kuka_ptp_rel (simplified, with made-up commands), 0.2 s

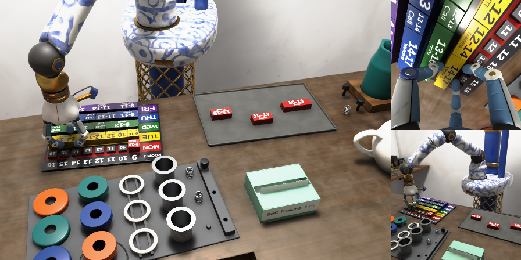R joints 4 55 -22 80 19 51 -42, 569 -180 36, -6 -4 -100, 98 19 -7, 39, tips 0 -35 146, 20 12 145, -20 11 146. Torso joints 495. Base. Camera 1272 171 706, -75 -2 -66, -4 100 1

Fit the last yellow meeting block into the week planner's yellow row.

PTP_REL {A1 -0.12, A2 -0.75, A3 -0.17, A4 0.11, A5 -0.24, A6 0.61, A7 0.11}
GRIP(39.2)
